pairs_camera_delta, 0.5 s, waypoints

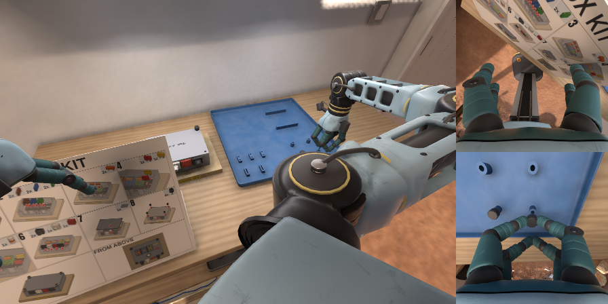R 337 -21 701, 2 76 65, 96 -20 20, 10, tips 18 -13 129, 19 14 130, -19 5 127, -19 -4 127. L -281 93 299, 0 71 71, 51 -61 61, 112, tips 19 66 131, 19 -66 131, -19 -66 131, -19 66 131. Base. Head -59 45. Camera 544, 0 -70 -71

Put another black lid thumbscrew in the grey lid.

R: position x=-82 y=-67 z=-43 rotation rx=+1.1 ry=-25.7 rz=-23.3 grip=-10 thumb thumb_x=+0 thumb_y=+28 thumb_z=-17 index index_x=+0 index_y=-43 index_z=-34 middle middle_x=+0 middle_y=-32 middle_z=-27 ring ring_x=+0 ring_y=+33 ring_z=-28 | L: position x=+0 y=+0 z=+0 rotation rx=+0.1 ry=+0.0 rz=+0.0 | base forward=+0 left=+0 turn_left=+0.0
